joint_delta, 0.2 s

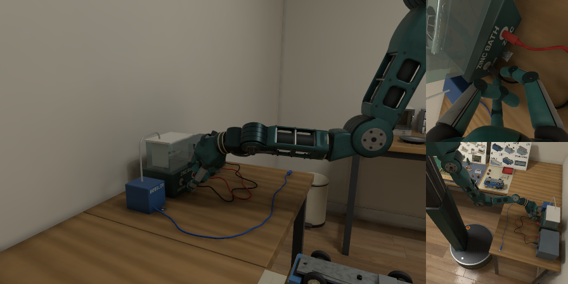R joints -6 12 83 133 29 49, 632 -9 51, 56 -16 -82, -79 21 -58, 24, tips 0 29 107, 14 8 153, -14 8 153. Torso joints 703. Base. Camera 373 749 354, 24 -94 -23, -97 -25 -1

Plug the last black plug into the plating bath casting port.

R500489497449473550499t500500500i500500499m500500499 B500500500
